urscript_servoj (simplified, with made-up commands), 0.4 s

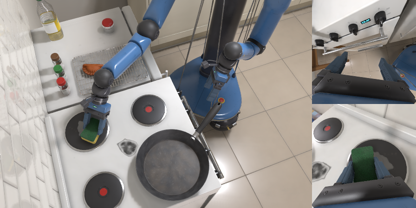R joints 7 52 49 7 -59 169, 855 -289 945, 68 3 -73, 4 -100 0, 57. L joints -19 -1 133 0 -102 128, 461 86 905, 47 -16 -87, -84 -36 -39, 94. Torso joints 610. Camera 1190 164 2034, -44 -21 -87, -42 91 -1
right: servoj([0.1257, 0.9129, 0.8577, 0.1298, -1.0316, 2.9560])
right: rq_move(100)
left: servoj([-0.3289, -0.0151, 2.3263, -0.0004, -1.7873, 2.2343])
left: rq_move(0)
set_torso([0.610])

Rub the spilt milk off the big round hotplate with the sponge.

right: servoj([0.1906, 1.0905, 0.4777, 0.2097, -0.8453, 2.8347])
right: rq_move(103)
left: servoj([-0.3320, -0.0117, 2.3227, -0.0025, -1.7882, 2.2358])
